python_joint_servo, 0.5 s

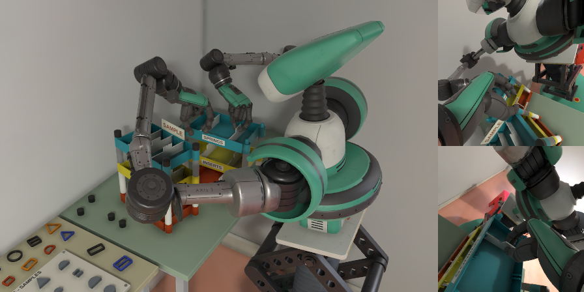R joints 105 50 -82 112 141 -105 -107, 321 -126 258, -5 18 -98, -100 5 6, 7, tips 15 37 125, 24 58 126, 7 59 125, -10 42 56, -22 42 51. L joints 102 49 -63 108 139 -94 -56, 342 91 349, -3 -9 -100, 61 79 -9, 24, tips 15 -28 124, 24 -66 125, 6 -66 125, -10 -40 66, -21 -40 59. Torso joints 221. Base. Camera -197 1023 978, 38 -75 -53, -88 -47 3
right.servo_j([1.833, 0.867, -1.437, 1.948, 2.458, -1.838, -1.872])
right.gripper.move(0.007)
right.move_thumb(0.015, 0.037, 0.125)
right.move_index(0.024, 0.058, 0.126)
right.move_middle(0.007, 0.059, 0.125)
right.move_ring(-0.010, 0.042, 0.056)
right.move_little(-0.022, 0.042, 0.051)
left.servo_j([1.772, 0.861, -1.102, 1.892, 2.422, -1.633, -0.970])
left.gripper.move(0.024)
left.move_thumb(0.015, -0.028, 0.124)
left.move_index(0.024, -0.066, 0.125)
left.move_middle(0.006, -0.066, 0.125)
left.move_ring(-0.010, -0.040, 0.066)
left.move_little(-0.021, -0.040, 0.059)
torso.move(0.221)
base.move(0.000, 0.000, 0.000)

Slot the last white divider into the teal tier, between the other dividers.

right.servo_j([1.892, 0.906, -1.402, 1.860, 2.505, -1.880, -1.815])
right.gripper.move(0.021)
right.move_thumb(0.015, 0.029, 0.125)
right.move_index(0.023, 0.065, 0.126)
right.move_middle(0.007, 0.064, 0.126)
right.move_ring(-0.010, 0.040, 0.063)
right.move_little(-0.021, 0.039, 0.058)
left.servo_j([1.773, 0.859, -1.103, 1.890, 2.421, -1.633, -0.969])
left.move_little(-0.022, -0.040, 0.059)
